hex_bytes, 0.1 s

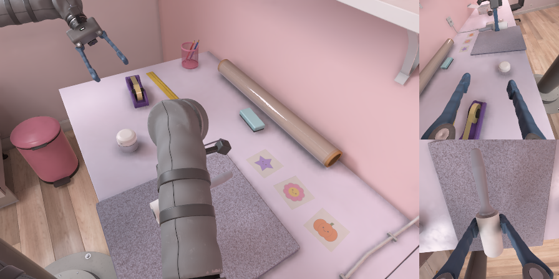R -38 537 306, -1 100 2, 54 2 -84, 47. L -302 456 731, 59 56 -58, -80 35 -48, 92. Camera 652, 4 73 68, 100 -5 0

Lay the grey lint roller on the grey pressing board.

7E584C8A9800800800BCA800800800800800800420
